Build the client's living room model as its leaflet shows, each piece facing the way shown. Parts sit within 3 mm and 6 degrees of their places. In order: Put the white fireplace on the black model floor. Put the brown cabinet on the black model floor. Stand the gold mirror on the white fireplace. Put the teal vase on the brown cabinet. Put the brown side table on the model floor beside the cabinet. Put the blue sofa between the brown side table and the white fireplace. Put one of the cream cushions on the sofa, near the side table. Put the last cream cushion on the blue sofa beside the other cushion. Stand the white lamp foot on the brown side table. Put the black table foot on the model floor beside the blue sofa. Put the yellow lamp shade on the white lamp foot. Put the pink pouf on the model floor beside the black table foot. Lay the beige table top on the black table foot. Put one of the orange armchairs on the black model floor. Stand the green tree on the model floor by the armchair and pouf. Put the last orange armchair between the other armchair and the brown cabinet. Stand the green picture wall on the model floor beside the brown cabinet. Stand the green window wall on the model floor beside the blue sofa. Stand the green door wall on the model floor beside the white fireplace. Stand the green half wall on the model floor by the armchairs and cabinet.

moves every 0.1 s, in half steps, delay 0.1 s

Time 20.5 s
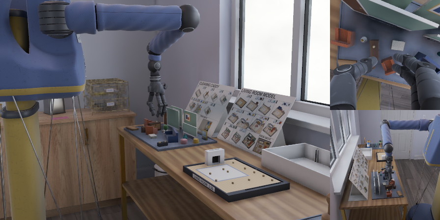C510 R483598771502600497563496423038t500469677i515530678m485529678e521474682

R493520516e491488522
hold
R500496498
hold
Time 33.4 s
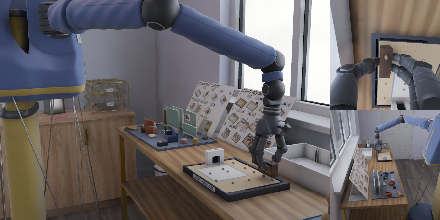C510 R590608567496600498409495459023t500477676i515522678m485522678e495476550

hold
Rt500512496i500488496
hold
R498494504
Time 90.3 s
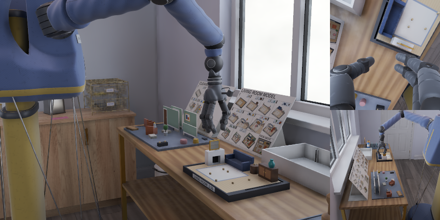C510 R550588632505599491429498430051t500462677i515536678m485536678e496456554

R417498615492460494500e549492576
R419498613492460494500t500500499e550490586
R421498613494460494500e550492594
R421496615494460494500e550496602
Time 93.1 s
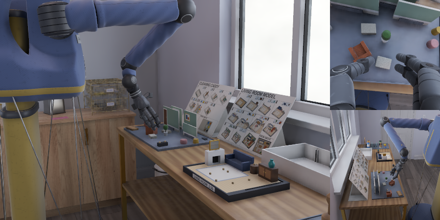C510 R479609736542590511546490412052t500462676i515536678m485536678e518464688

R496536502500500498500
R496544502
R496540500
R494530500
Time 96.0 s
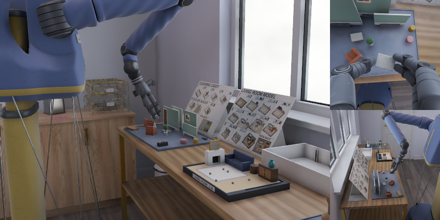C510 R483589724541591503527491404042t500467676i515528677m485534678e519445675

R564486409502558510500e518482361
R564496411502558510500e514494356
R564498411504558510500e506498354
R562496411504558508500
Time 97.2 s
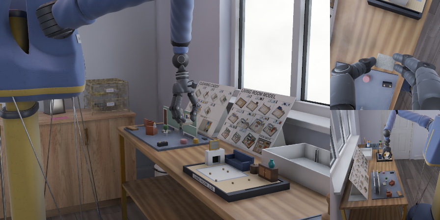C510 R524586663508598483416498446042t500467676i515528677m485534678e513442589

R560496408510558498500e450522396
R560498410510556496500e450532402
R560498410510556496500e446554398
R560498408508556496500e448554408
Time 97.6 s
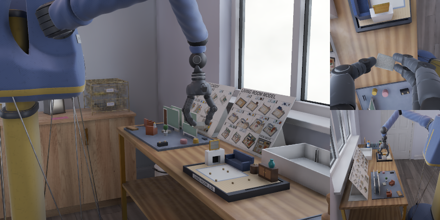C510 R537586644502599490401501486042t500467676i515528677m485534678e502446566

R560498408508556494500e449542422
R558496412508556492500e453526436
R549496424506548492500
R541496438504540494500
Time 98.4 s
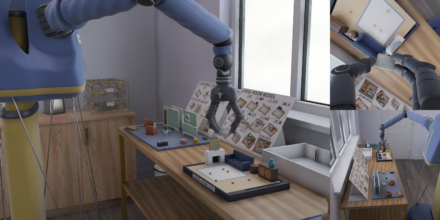C510 R559586611504600498416504554042t500467676i515528677m485534678e485458541

R528516457502528494500
R526520459502526494500
R522526463502524494500
R519534469500522494500e496534492
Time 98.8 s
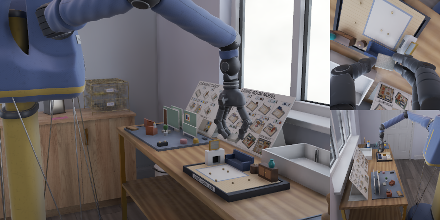C510 R566590601507600500429505570042t500467676i515528677m485534678e483460539

R517542475500518496500e500548494
R511548480500512498500
R505548488500508496500
R500544496
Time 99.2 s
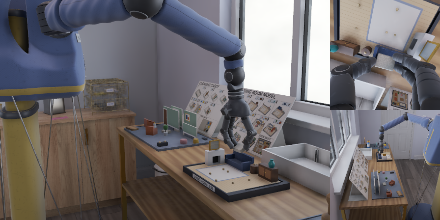C510 R570599595509600499439506579042t500467676i515528677m485534678e483468538

R498524500
hold
hold
hold
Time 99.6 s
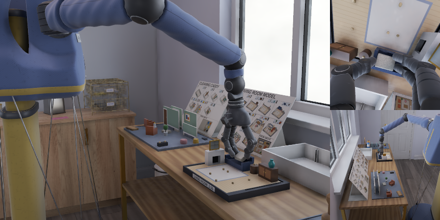C510 R570606594510599499440507580042t500467676i515528677m485534678e483471538

hold
hold
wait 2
R498498502500500504500
R498502502502500508500
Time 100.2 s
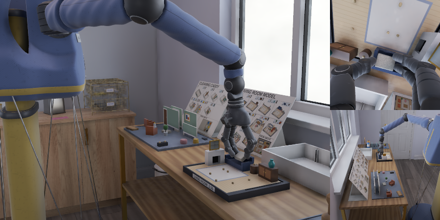C510 R570606595510599499440507580042t500467676i515528677m485534678e483471538

R500508502
R498512500
R498512500
R498508500
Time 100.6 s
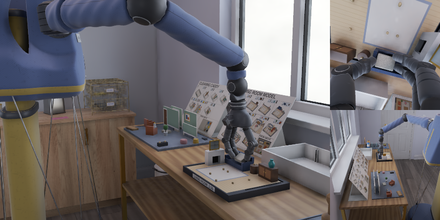C510 R570608595507600500440504580042t500467676i515528677m485534678e485472539

R498502500
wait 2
Rt500502500m500496499
Rt500499500m500499500
Rt500498500i500502500m500502500
Rt500497500i500503500m500503500
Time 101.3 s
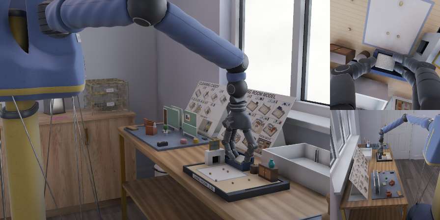C510 R570609594507600500440504580042t500467676i515528677m485535678e485473540

Rt500496500i500504500m500503500
hold
Rm500500499
Rm500499500
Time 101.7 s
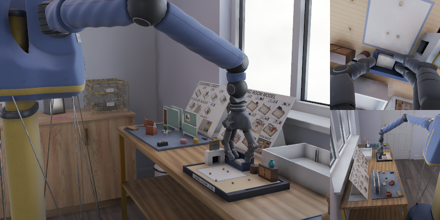C510 R570609594507600500440504580048t500464676i515531677m485538678e485473540

Rt500498501
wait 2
R498502504488500495500t500499500
R496504506478500491500
R498502504482498493500
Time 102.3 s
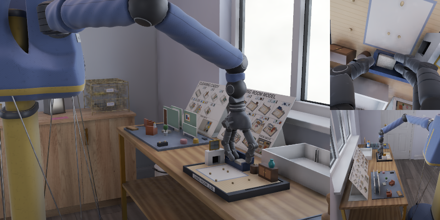C510 R571610594509599495440510580050t500461677i515532677m485537678e486473541

R498500498
Rt500501500
R498496498
hold
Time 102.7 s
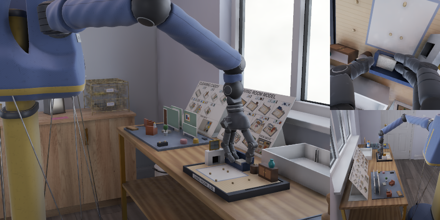C510 R570611594511599489440515579051t500461676i515532677m485537678e488473542

Rt500501500
hold
hold
R498470502t500497500i500505501m500503500e498486500
R498440504i500506501m500503499e492472494
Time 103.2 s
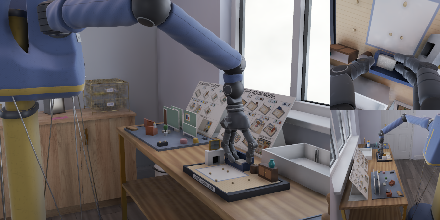C510 R570610594511599489440515579050t500462676i515532677m485537679e488472543

R493408514500502500500i500506501m500502499e488468489
R487394529t500499500e492458496
R469422565500502502500
R456454600500504504500
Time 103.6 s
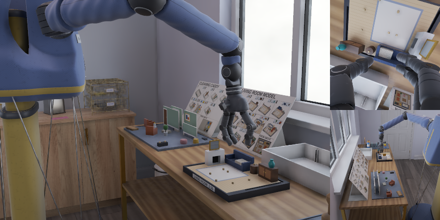C510 R569592598512599490441515579057t500459676i515538678m485539678e485465540

R449480620502506504500i500501500
R447494624502506504500e544496548
R445500622502506504500e550496558
R445498624504504504500e549498562
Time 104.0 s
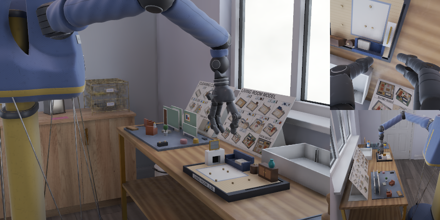C510 R559588623510599490444513582057t500459676i515539678m485539678e492462548

R445498622504504504500e545506560
R447496622504506504500e547506566
R447496622504506504500e549508574
R447498624504504504500e549506580
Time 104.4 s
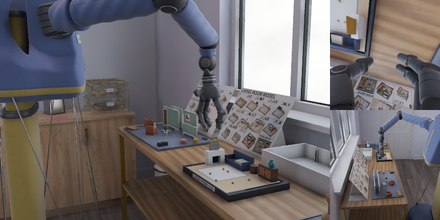C510 R548588649507599492447511584057t500459676i515539678m485539678e502462562

R447498622504504502500e545508580
R445496622504506502500e542502584
R445496622504506502500e542476598
R447498622504504502500e539478606
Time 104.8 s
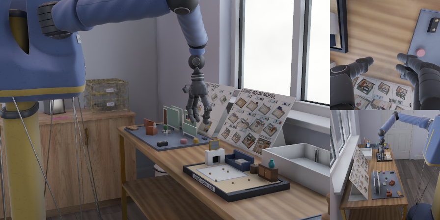C510 R537588675505600494450508586057t500459676i515539678m485539678e513462580

R447496622504504504500e536500604
R447496620504506504500e530510595
R449496620504506502500e526512597
R447500620504504502500e524516601
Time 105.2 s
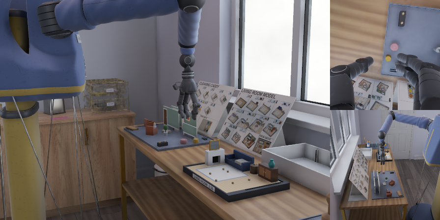C510 R526588701503600496454505588057t500459676i515539678m485539678e521459604

R447496624504504502500e520516605
R445498622504506502500e516518603
R445500622504506502500e509522607
R449496620504504502500e506518602
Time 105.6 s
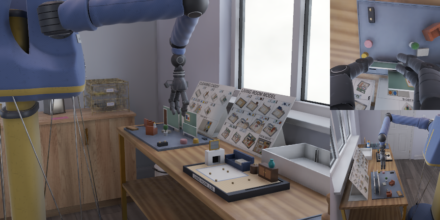C510 R515588727501600498457503590057t500459676i515539678m485539678e526461628

R449498612504504502500e497496606
R456496600504504500500e492472602
R464500581504504500500e493488576
R471502563e496508550
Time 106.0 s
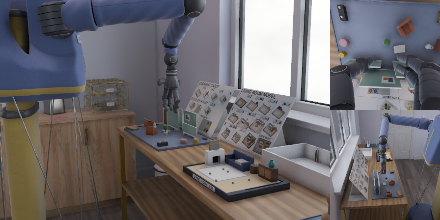C510 R505589750500600499460501592057t500459676i515539678m485539678e525460652

R476512551502502502500e496524544
R478524545502502502500e496528540
R482536537
R489546528
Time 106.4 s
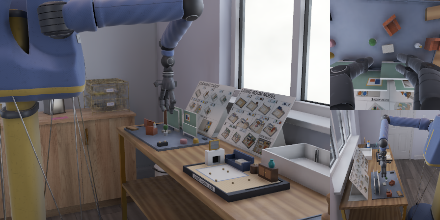C510 R500593761499600500461499592057t500459676i515539678m485539678e524463663

R491552514
R496554504
R496552500
R498546502
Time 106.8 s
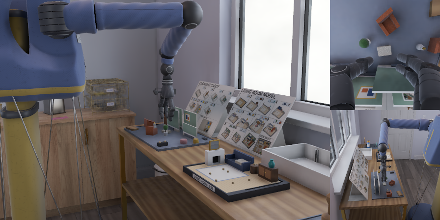C510 R499604763499600500461499592057t500459676i515539678m485539678e524471668

R498528502
Re500526490
hold
hold
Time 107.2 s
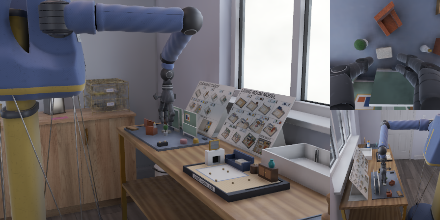C510 R500609763499600501461499592057t500459676i515539678m485539678e524478668

R498520500502502498500
R500534500
R498542498
R496540498
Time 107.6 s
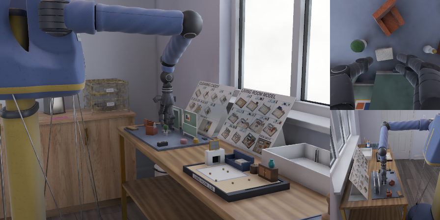C510 R500614763499600502462498593057t500459676i515539678m485539678e524481667

R496532500
R498522500
R498510502
hold
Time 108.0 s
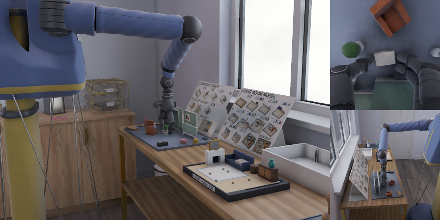C510 R500621762499600502462498593057t500460676i515539678m485539678e523487668

Rt500504500i500495500m500496500
hold
hold
Rt500504500i500495500m500496500
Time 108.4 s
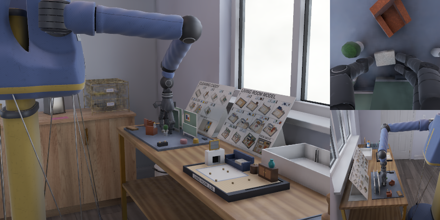C510 R500621762500600501462499593052t500461676i515535678m485536678e523487668

Rt500504500m500496500
Rt500504500m500496500
Rt500505500
Rt500501500m500501500
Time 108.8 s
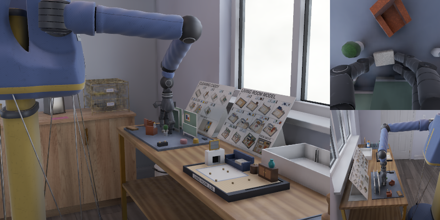C510 R500621762500600501462499593047t500463676i515532678m485532678e523487668

Rt500504499i500496499m500499500
Rt500505499i500495499m500498500
R498494502
R498484502t500506499i500495499m500497499
R498476502i500494499e502484496
R496472500m500498500e502480498
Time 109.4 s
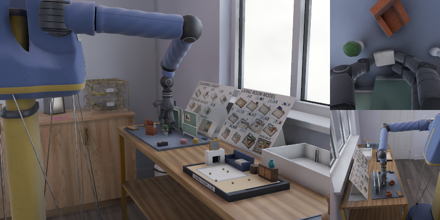C510 R500619763500600502462498593044t500464676i515532678m485530677e523486668

R496476500t500505499
Ri500493499
hold
hold
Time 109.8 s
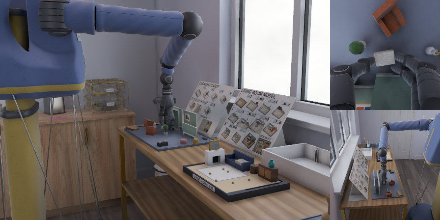C510 R499616763500600502462498593043t500465676i515532678m485528677e524483667

hold
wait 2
R498500502
hold
hold
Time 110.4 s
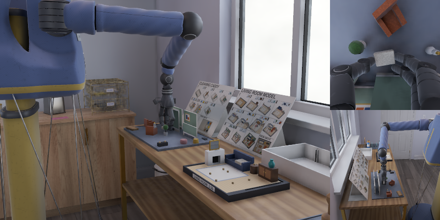C510 R500616763500600502462498593043t500465676i515532678m485528677e524483667

hold
R498470500
R498440500
R500406496500498500500e507440484
R503392488500492502500
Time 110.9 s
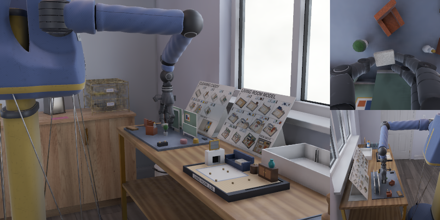C510 R500610762500600502462498593043t500465676i515532678m485528677e524479666

R518402457498474502500
R531428423496458504500e505430432
R540462402494448504500e506440418
R545486394494442504500
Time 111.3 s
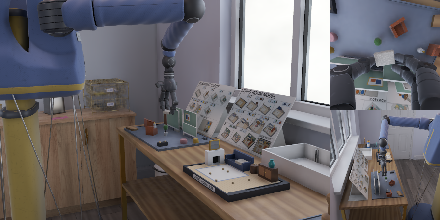C510 R503591753499600501447498585043t500465676i515532678m485528677e526463655

R545498394492440502500
R543498394492440502500
R543496394494442500500e493466428
R543498392494442500500
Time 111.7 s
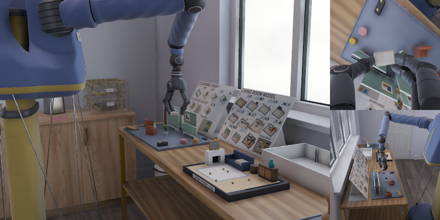C510 R513589730498600496416500554043t500465676i515532678m485528677e526455638

R543498394494442500500
R543496394494442498500e487470425
R543496394494442498500
R543498394494442498500
